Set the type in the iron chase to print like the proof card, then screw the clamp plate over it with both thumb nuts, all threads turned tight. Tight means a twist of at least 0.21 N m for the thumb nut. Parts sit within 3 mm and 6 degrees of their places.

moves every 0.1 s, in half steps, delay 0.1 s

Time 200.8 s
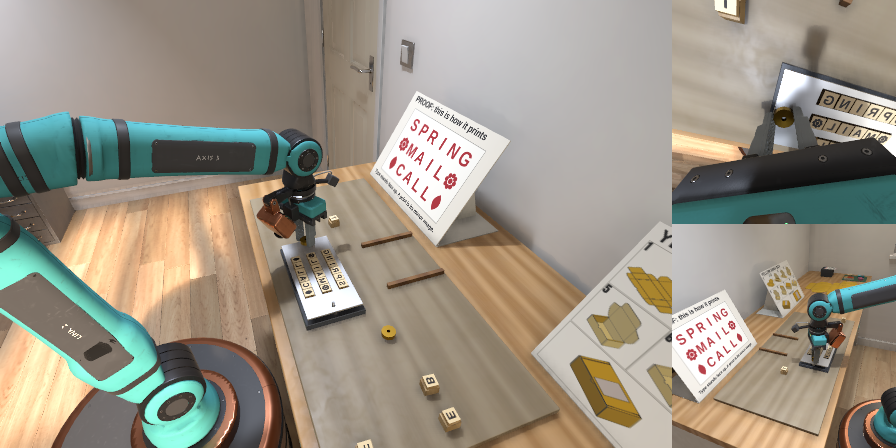C536 R480639423500600500575500433026

hold
R499498499500500500515
R499498499500500500507
hold
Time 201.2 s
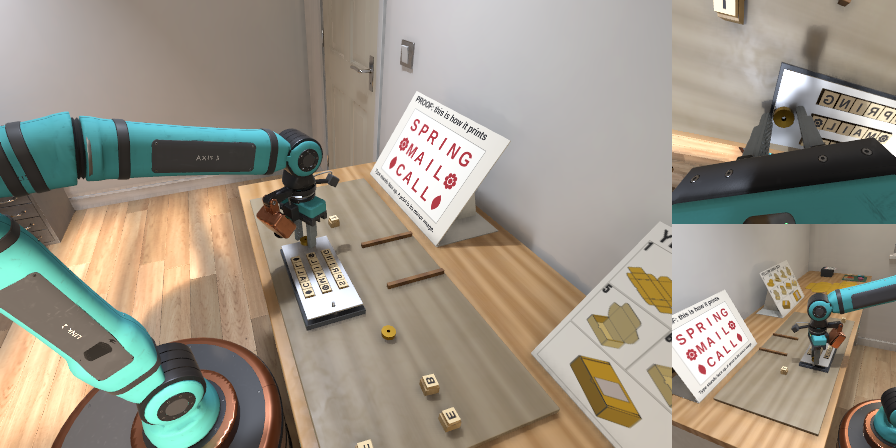C536 R480639423500600500574500433041

hold
R497498500500490500500
R497498500500466500500
R499498501500434500500
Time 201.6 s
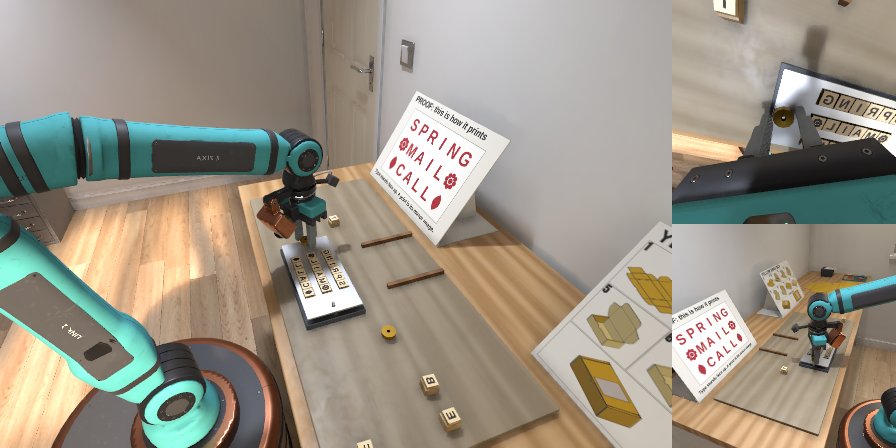C536 R480639423500600500575500434033

R498498501500398500500
R500498500500372500500
R499498498500356500500
R497498499500350500500
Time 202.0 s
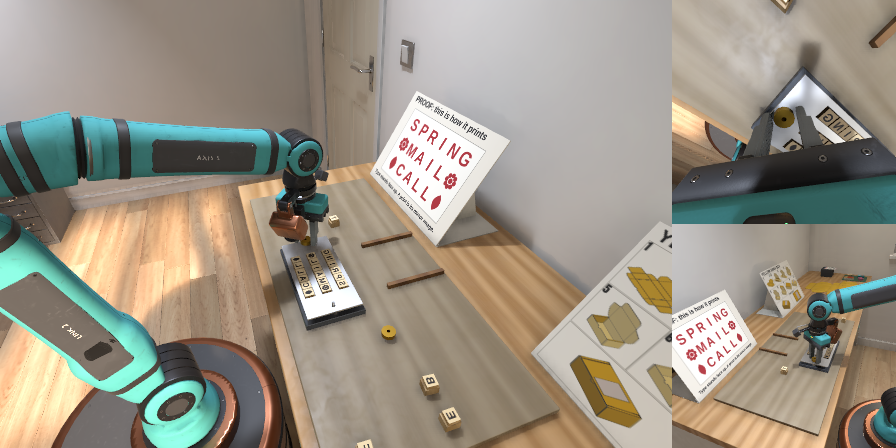C536 R480639423500600500598500479033

R498498498500346500500
R498498500500346500500
R498498499501346498500
R498498499501346498500
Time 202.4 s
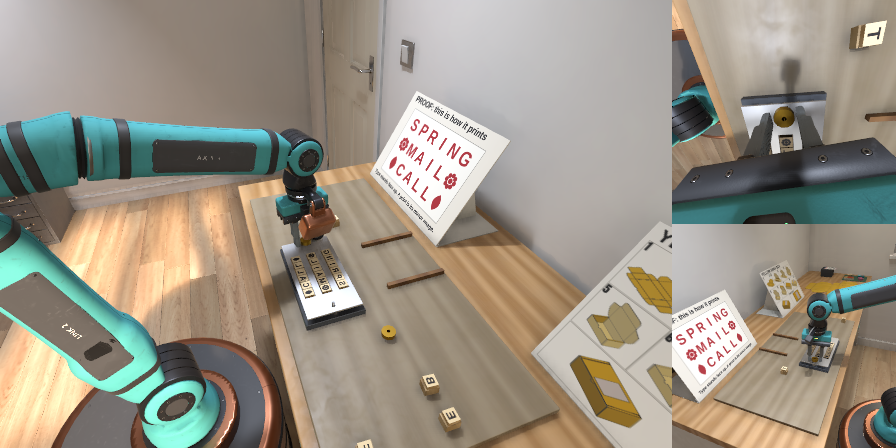C536 R480639423500600500583500556033

R497498500501346498500
R497498500500346500500
R498498501500346500500
R498498501500346500500
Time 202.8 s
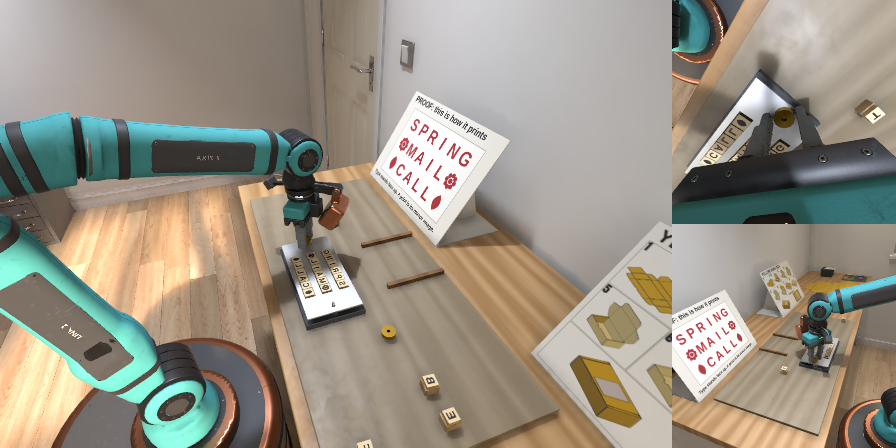C536 R480639423500600500517500599033

R498498498500348500500
R498498498500348500500
R499498497502348501500
R498498499502346501500
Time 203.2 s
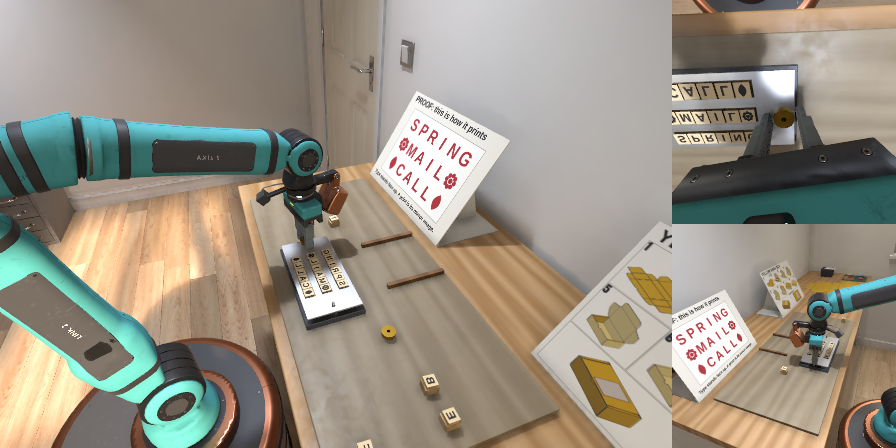C536 R480639423500600500441500581033

R500498500501346501500
R498498501500346500500
R500498500500346500500
R498498499500346500500
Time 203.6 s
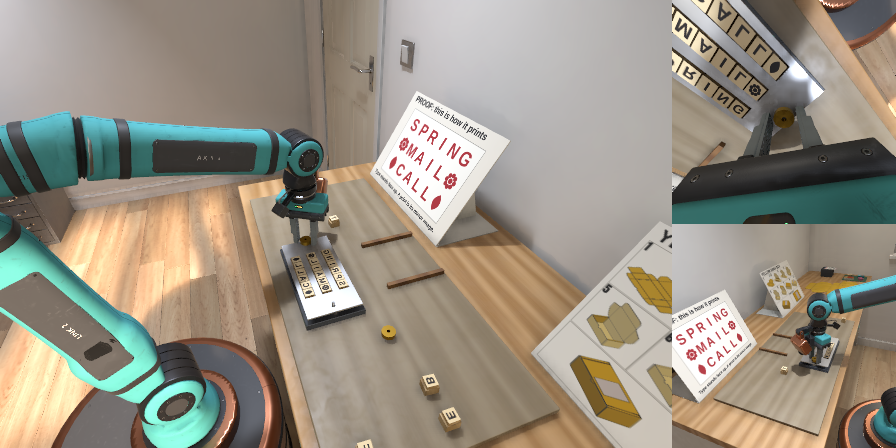C536 R480639423500600500401500513033

R498498498500346500500
R498498500500346500500
R498498499500346500500
R498498499500348500500
